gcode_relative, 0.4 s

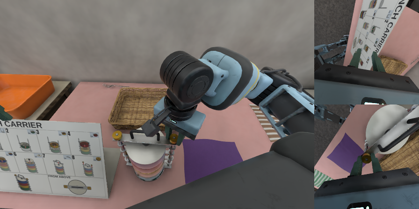R 321 -130 1040, -1 0 -100, 79 61 -1, 26. L 439 279 1131, 0 0 -100, 97 -25 0, 32. Base. Head -18 46. Camera 162 -25 1370, 66 -22 -72, -31 -95 0

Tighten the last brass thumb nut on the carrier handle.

T1 G91 G1 X-0.1 Y-0.1 Z-1.0 A0.0 B0.0 C-16.1 S22.7
